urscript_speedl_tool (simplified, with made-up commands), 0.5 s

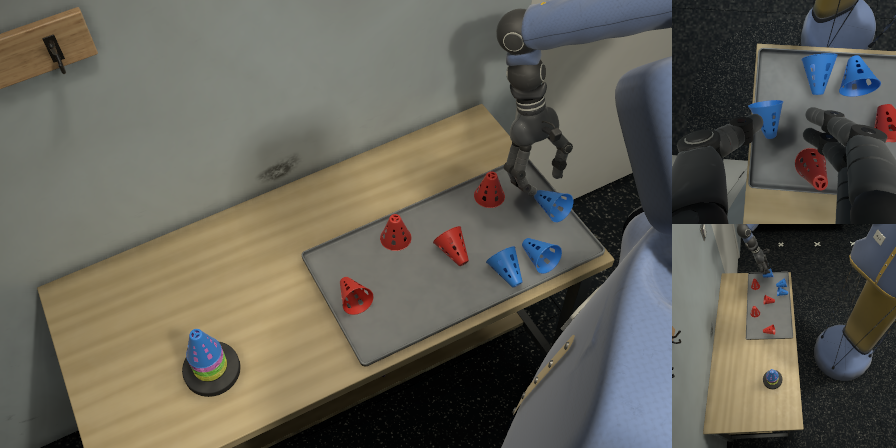R 352 1436 1167, 19 93 -31, -90 4 -44, 55, tips 0 -39 177, 15 38 179, -15 38 178. Base. Camera 1570, -6 80 59, 100 8 0

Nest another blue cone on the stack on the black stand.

speedl(in_tool([-0.011, -0.062, 0.019, 0.01, 0.02, 0.07]), a=5)
rq_move(163)
set_thumb([0.000, 0.000, 0.000])
set_index([0.000, 0.000, 0.000])
set_middle([0.000, 0.000, 0.000])
set_base([0.000, 0.000, 0.000])
